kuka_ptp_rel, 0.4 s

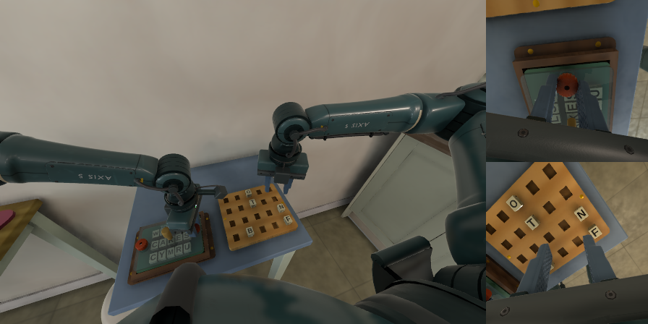R joints 104 54 -103 128 -88 85 -82, 366 -201 142, 7 -4 -100, -43 -90 1, 40. L joints 103 19 -115 113 -87 67 162, 362 40 65, 1 0 -100, -95 32 0, 25. Torso joints 378. Base. Camera 110 -25 494, 72 -22 -65, -29 -96 0

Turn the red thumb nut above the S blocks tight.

L: PTP_REL {A1 -1.16, A2 0.23, A3 1.31, A4 -0.26, A5 -0.58, A6 1.53, A7 -43.28}
L: GRIP(0.0)
